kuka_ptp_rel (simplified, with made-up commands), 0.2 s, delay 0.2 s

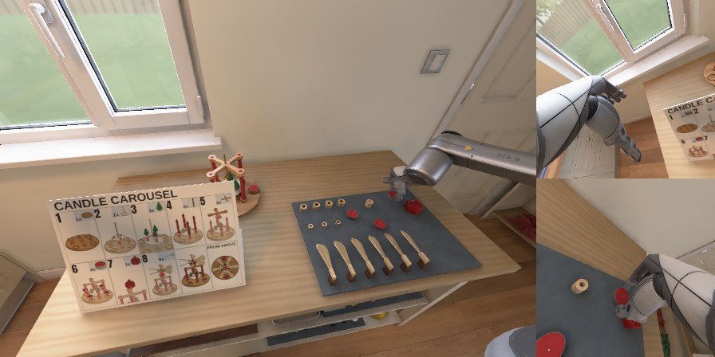R joints 36 87 -47 98 -129 58 -128, 577 -549 861, -5 -20 -98, 94 -35 3, 19, tips 14 26 134, 16 74 135, 7 47 71, -10 44 63. L joints 61 123 -37 130 99 -70 51, 454 480 1228, 0 0 -100, -97 -26 0, 104, tips 9 10 133, 25 -112 135, 6 -113 135, -11 -113 131. Torso joints 682. Base. Camera 136 -14 1389, 74 -12 -66, -16 -99 0

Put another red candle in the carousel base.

R: PTP_REL {A1 5.62, A2 -4.58, A3 0.29, A4 0.19, A5 -1.13, A6 9.12, A7 2.61}
R: GRIP(4.2)
R: SET_middle({middle_x 0.0, middle_y 0.0, middle_z -1.0})
R: SET_ring({ring_x -1.0, ring_y 0.4, ring_z -0.1})
L: PTP_REL {A1 0.04, A2 0.09, A3 -0.03, A4 0.05, A5 0.05, A6 0.05, A7 -0.02}
